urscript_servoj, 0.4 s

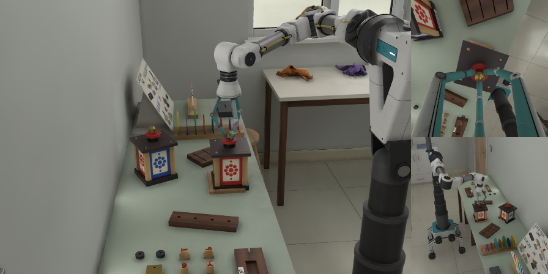R joints 33 86 -48 125 79 -80 -128, 399 -447 199, 0 1 -100, -97 22 0, 23, tips 0 -18 199, 16 9 200, -16 9 200. Torso joints 503. Base. Camera 554 1106 872, -4 -92 -40, -100 6 -3
servoj([0.5823, 1.5048, -0.8445, 2.1886, 1.3716, -1.3913, -2.2367])
rq_move(221)
set_thumb([0.000, -0.018, 0.199])
set_index([0.016, 0.009, 0.200])
set_middle([-0.016, 0.009, 0.200])
set_torso([0.503])
set_base([0.000, 0.000, 0.0000])

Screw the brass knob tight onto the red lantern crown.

servoj([0.5605, 1.5056, -0.8214, 2.1897, 1.3701, -1.3918, -1.1517])
rq_move(226)
set_thumb([0.000, -0.016, 0.199])
set_index([0.013, 0.009, 0.199])
set_middle([-0.015, 0.009, 0.200])
set_base([0.000, 0.000, 0.0001])
